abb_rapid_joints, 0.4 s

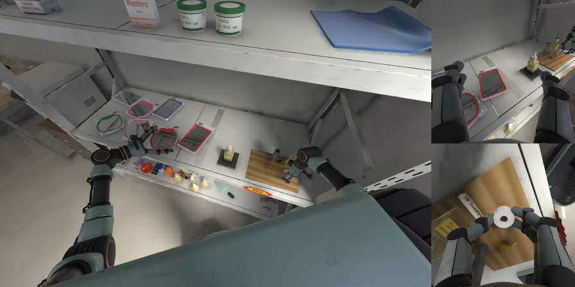R joints -14 45 87 45 -74 -124, 341 -496 59, 0 0 -100, -53 85 0, 26, tips 0 -22 145, 12 21 146, -12 21 146. L joints 16 13 80 84 -69 4, 598 120 282, 42 -87 -25, -91 -40 -14, 126, tips 0 75 145, 12 -74 147, -12 -74 147. Torso joints 861. Base. Camera 123 -20 833, 57 -15 -81, -25 -97 0
T_ROB_R: MoveAbsJ [-14.0,44.7,86.9,45.4,-73.7,-124.0], vmax, fine, tool0;
T_ROB_R: g_MoveTo 26.1;
T_ROB_R: Set_thumb [0.0,-22.2,144.7];
T_ROB_R: Set_index [11.5,21.1,146.5];
T_ROB_R: Set_middle [-11.5,21.0,145.9];
T_ROB_L: MoveAbsJ [15.5,12.6,80.2,84.3,-69.0,4.1], vmax, fine, tool0;
T_ROB_L: g_MoveTo 126.1;
T_ROB_L: Set_thumb [0.0,75.2,145.4];
T_ROB_L: Set_index [11.5,-74.1,146.5];
T_ROB_L: Set_middle [-11.5,-74.1,146.5];
Set_torso [861.4];
Set_base [0.0,0.0,0.0];

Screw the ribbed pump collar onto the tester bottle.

T_ROB_R: MoveAbsJ [-0.4,32.7,91.2,33.0,-90.4,-131.7], vmax, fine, tool0;
T_ROB_R: g_MoveTo 11.1;
T_ROB_R: Set_thumb [0.0,-12.9,141.6];
T_ROB_R: Set_index [11.5,12.9,144.3];
T_ROB_R: Set_middle [-11.5,13.8,144.0];
